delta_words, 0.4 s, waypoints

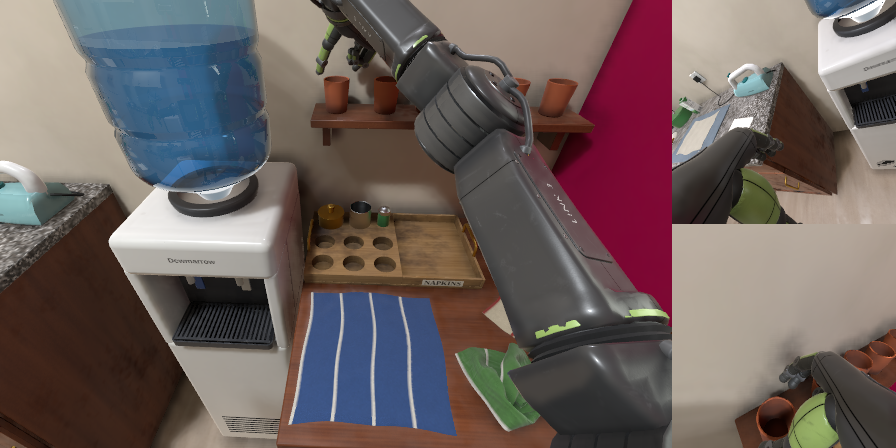R 5 141 700, -33 85 42, 79 0 61, 71, tips 15 4 125, 24 90 126, 6 89 125, -10 40 66, -21 39 60. L -440 298 137, 0 100 0, 47 0 -88, 96, tips 15 12 123, 21 -106 124, 4 -106 125, -13 -107 122, -28 -104 102. Base. Head -28 38. Camera 553, 0 62 79, 100 0 0

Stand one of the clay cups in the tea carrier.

R down 4 open 1t500501500i500500500m500499500r500500499l500500499 L right 0 B500500500 E500500
